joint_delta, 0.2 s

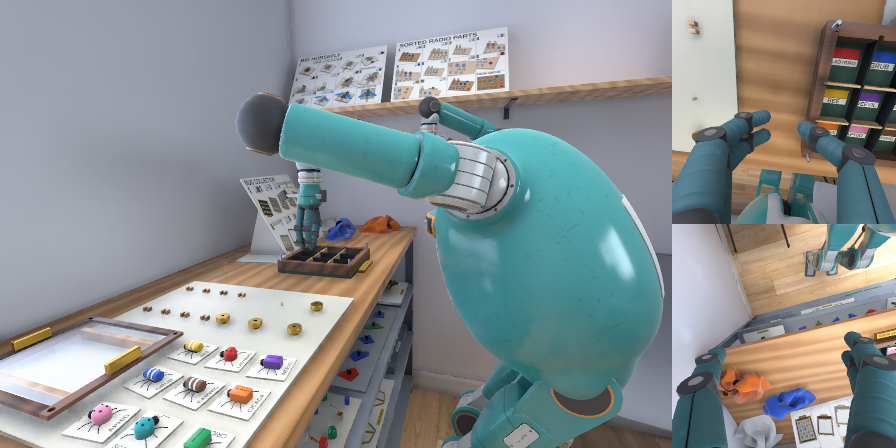R joints 139 116 -79 129 125 -110 -42, 291 -358 245, 0 0 -100, 0 100 0, 126, tips 0 -75 146, 12 74 147, -12 74 147. L joints 121 65 -84 114 -76 87 -3, 449 145 107, 1 6 -100, 24 -97 -5, 29, tips 0 24 145, 12 -23 147, -12 -22 146. Torso joints 413. Base. Camera -43 822 299, 51 -84 -17, -86 -52 -3

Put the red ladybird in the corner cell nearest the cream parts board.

R500500500500500500501500 L476598510553501502454500t500500500i500500500m500499500 B500500500
